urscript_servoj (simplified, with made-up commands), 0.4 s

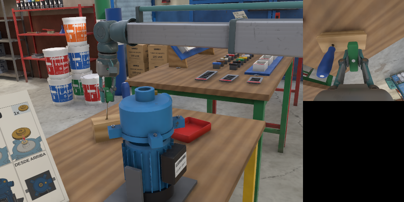R joints 4 91 294 297 1 -84 35, 1128 -64 156, 13 1 -99, 62 78 9, 20. Torso joints 613. Base. Camera 490 680 451, 50 -81 -31, -86 -51 -5
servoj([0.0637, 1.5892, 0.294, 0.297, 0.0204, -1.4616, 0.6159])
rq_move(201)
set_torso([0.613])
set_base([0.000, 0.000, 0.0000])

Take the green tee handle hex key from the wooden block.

servoj([0.0639, 1.5854, 0.295, 0.297, 0.0211, -1.4582, 0.6157])
rq_move(174)
